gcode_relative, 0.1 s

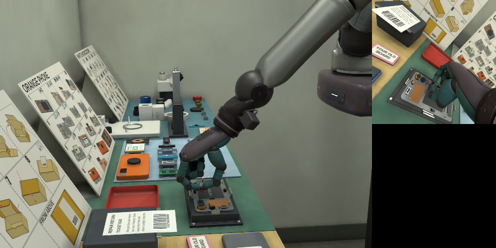R 521 314 42, 0 0 -100, 100 0 0, 0, tips 17 35 106, 19 55 108, 6 45 65, -10 43 57, -21 41 52. Base. Camera 589 1148 406, -5 -97 -25, -100 6 -2

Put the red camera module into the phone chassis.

G91 G1 X1.0 Y1.7 Z-1.9 A0.0 B0.0 C0.0 S0.4
